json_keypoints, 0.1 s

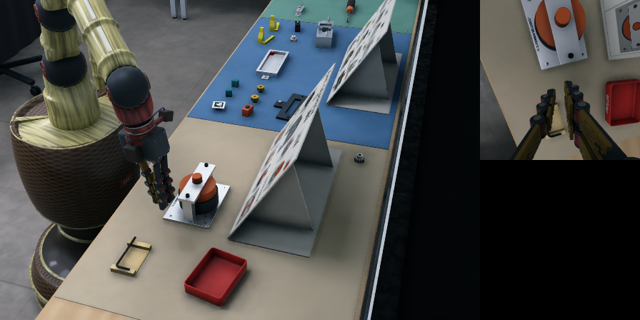R 618 -309 112, 11 6 -99, 99 1 11, 15. Base. Camera 1272 -1043 933, -42 68 -60, 86 51 -2
{"arm": {"points": [603.9, -316.1, 231.2, 600.3, -309.3, 110.1, 634.9, -309.0, 114.1]}, "base": [0.0, 0.0, 0.000]}

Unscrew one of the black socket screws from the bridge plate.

{"arm": {"points": [614.9, -297.9, 236.3, 609.0, -284.8, 115.9, 640.2, -300.4, 117.7]}}
